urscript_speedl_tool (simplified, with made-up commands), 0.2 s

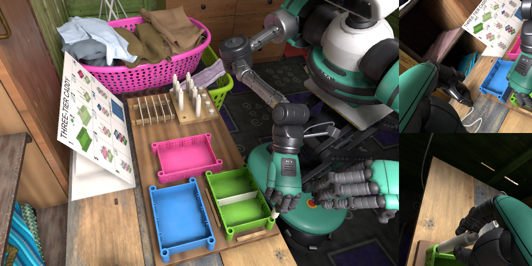R 226 594 349, -3 100 -1, -5 -1 -100, 10, tips 15 33 124, 23 59 125, 6 58 125, -10 43 56, -22 42 51. L 267 391 232, -24 97 8, 92 25 -31, 96, tips 15 12 123, 21 -106 124, 4 -106 125, -12 -107 122, -28 -104 102. Base. Camera 752, 3 72 70, 100 -4 0

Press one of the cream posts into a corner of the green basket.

right: speedl(in_tool([-0.007, 0.010, 0.037, 0.00, 0.00, 0.00]), a=5)
right: rq_move(255)
right: set_thumb([0.000, 0.000, 0.000])
right: set_index([0.000, 0.000, 0.000])
right: set_middle([0.000, 0.000, 0.000])
right: set_ring([0.000, 0.000, 0.000])
right: set_little([0.000, 0.000, 0.000])
left: speedl(in_tool([0.000, 0.000, 0.000, 0.00, 0.00, 0.00]), a=5)
left: rq_move(0)
left: set_thumb([0.000, 0.000, 0.000])
left: set_index([0.000, 0.000, 0.000])
left: set_middle([0.000, 0.000, 0.000])
left: set_ring([0.000, 0.000, 0.000])
left: set_little([0.000, 0.000, 0.000])
set_base([0.000, 0.000, 0.00])
